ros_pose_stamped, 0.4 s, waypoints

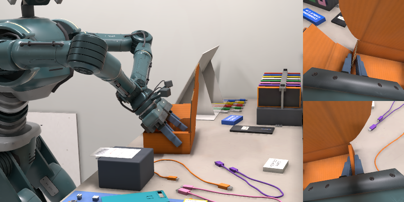R 511 -105 40, 67 -1 -74, 0 -100 1, 8. L 512 105 32, 78 -2 -63, -2 -100 1, 14. Base. Camera 659 -1480 432, -16 97 -19, 99 15 -3
right_pose: {position: {x: 0.5113, y: -0.1046, z: 0.0399}, orientation: {x: 0.932, y: -0.001, z: 0.361, w: 0.004}}
right_gripper: {position: 0.0085}
left_pose: {position: {x: 0.5116, y: 0.1049, z: 0.0315}, orientation: {x: 0.903, y: -0.005, z: 0.429, w: 0.007}}
left_gripper: {position: 0.0136}
base: {forward: 0.0000, left: 0.0000, turn_left: 0.000}

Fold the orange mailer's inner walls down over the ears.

right_pose: {position: {x: 0.5125, y: -0.1042, z: 0.0394}, orientation: {x: 0.931, y: -0.003, z: 0.364, w: 0.008}}
right_gripper: {position: 0.0002}
left_pose: {position: {x: 0.5007, y: 0.1053, z: 0.0514}, orientation: {x: 0.898, y: -0.004, z: 0.441, w: 0.005}}
left_gripper: {position: 0.0203}
